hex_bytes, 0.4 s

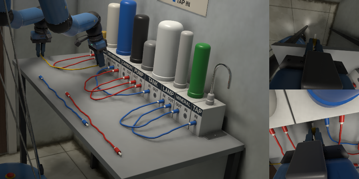R -107 631 1820, 22 97 13, 52 0 -85, 12. L -437 675 2020, -6 99 12, 90 0 45, 13. Base. Camera 684, 3 38 92, 100 -9 0

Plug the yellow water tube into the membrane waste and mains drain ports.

800800800800800800FF67F586256E7979729F7FFF800800800
